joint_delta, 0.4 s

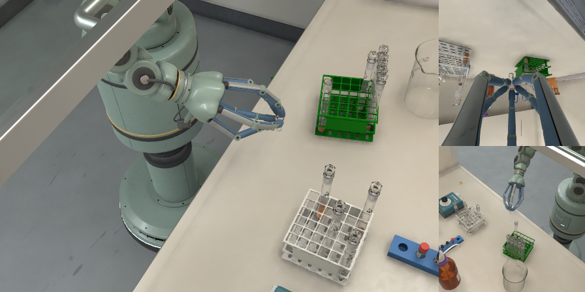R joints 67 7 -10 30 -99 -27 -1, 459 -164 130, 72 45 -53, 5 73 69, 14, tips 0 -12 191, 11 -4 191, 8 11 191, -8 11 191, -15 -5 191. Torso joints 101. Camera 728 -779 894, -35 52 -78, 88 48 -7

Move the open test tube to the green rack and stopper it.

R428466488500525486612486t500503499i495502498m495493497r505493497l510503497
